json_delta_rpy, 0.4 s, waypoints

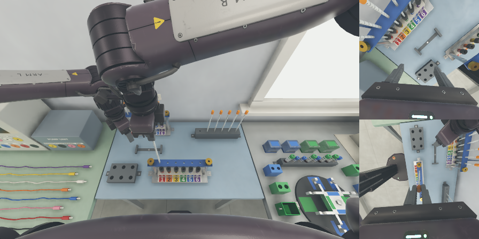R 354 83 1225, 0 0 -100, 100 0 0, 11. L 476 240 1042, 0 0 -100, -75 -66 0, 80. Base. Head 0 52. Camera 131 2 1584, 61 0 -79, 0 -100 0

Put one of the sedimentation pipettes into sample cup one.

{"right": {"position": {"x": 1.9, "y": 0.0, "z": -81.2}, "rotation": {"roll": -0.1, "pitch": 0.6, "yaw": 0.0}, "grip": 0.08}, "left": {"position": {"x": 0.3, "y": 0.1, "z": -0.1}, "rotation": {"roll": 0.1, "pitch": 0.0, "yaw": 0.0}}, "base": {"forward": 0.0, "left": -0.1, "turn_left": 0.0}}
